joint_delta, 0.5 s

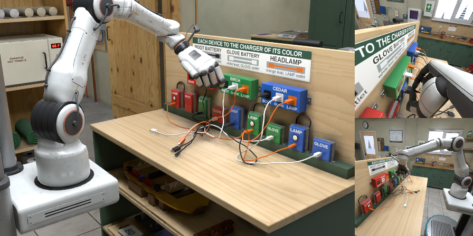R joints -23 25 86 -71 85 117, 722 87 195, 45 -2 -89, -7 -100 -1, 4, tips 25 48 155, 26 81 157, 9 65 87, -14 62 78, -31 60 71. Torso joints 517. Base. Camera -312 -1111 570, 55 78 -30, 81 -58 -2

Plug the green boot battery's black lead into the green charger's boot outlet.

R508520467507501485496t502511496i502488494m500500500r500500500l501500500
